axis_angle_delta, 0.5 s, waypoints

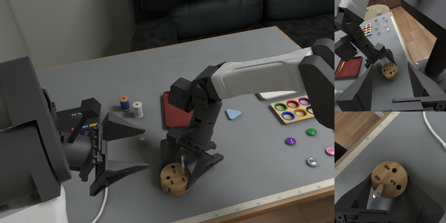R 433 89 785, -25 46 -85, 87 49 1, 75. L 408 163 947, -12 -85 -51, -96 24 -16, 75. Camera 20 235 1385, 71 -23 -67, -36 -93 -5

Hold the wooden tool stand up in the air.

right position: -0.1 -0.1 -0.2; rotation: 0.65 -0.76 0.08 0.1; gripper: 5.9
left position: 0.0 0.0 0.0; rotation: 0.24 -0.94 -0.25 0.1
